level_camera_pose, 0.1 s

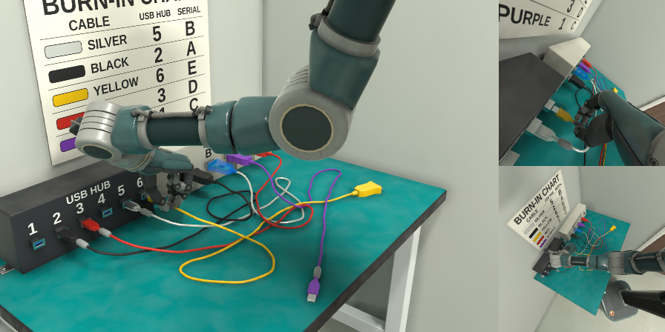R -148 427 823, 8 99 12, 62 -14 77, 8, tips 14 34 124, 23 57 125, 6 57 124, -10 43 56, -22 42 51. Base. Camera 486, 0 40 92, 100 0 0
R463607456508599512562486577008t500500500i500500500m500500500r500500500l500500500 B500500500

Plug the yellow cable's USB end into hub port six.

R463607456508599512562486577000t502517494i499492497m499492497r500499501
